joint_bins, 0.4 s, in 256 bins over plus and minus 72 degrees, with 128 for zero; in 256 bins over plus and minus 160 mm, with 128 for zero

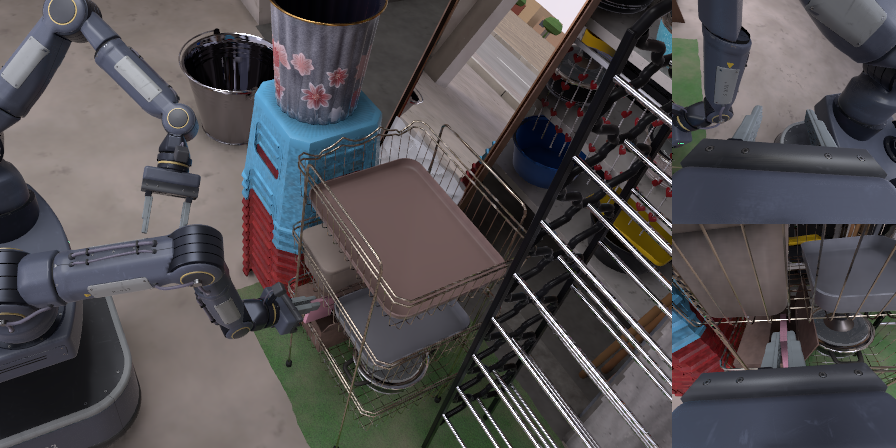R joints 15 73 -8 90 160 53 -7, 659 -255 408, 93 8 -37, 9 -100 0, 9. L joints -3 49 37 94 14 53 -78, 356 -143 685, -43 -70 -57, -90 37 22, 60. Torso joints 173. Camera 191 -1015 1684, 37 56 -74, 89 -45 10

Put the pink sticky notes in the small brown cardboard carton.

127 139 129 105 131 113 130 1 128 128 128 128 128 128 128 139 128
